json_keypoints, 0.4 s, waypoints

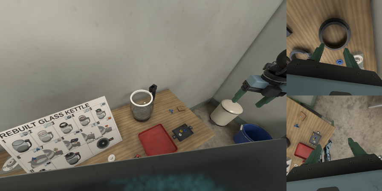R 330 -501 301, -1 -1 -100, -42 -91 1, 82. L 177 778 126, -1 -1 -100, 95 -31 -1, 60. Base. Camera 103 -9 636, 69 -8 -72, -12 -99 0
{"right": {"points": [331.1, -499.9, 420.6, 351.5, -454.7, 300.1, 309.2, -547.1, 301.1]}, "left": {"points": [179.0, 779.7, 245.7, 215.2, 766.1, 125.3, 139.6, 790.9, 126.1]}, "base": [0.0, 0.0, 0.000]}

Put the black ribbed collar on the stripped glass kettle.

{"right": {"points": [331.0, -500.3, 420.5, 351.5, -455.0, 300.0, 309.2, -547.4, 301.0]}, "left": {"points": [179.6, 791.0, 198.4, 217.6, 780.2, 78.4, 140.9, 801.0, 78.5]}}
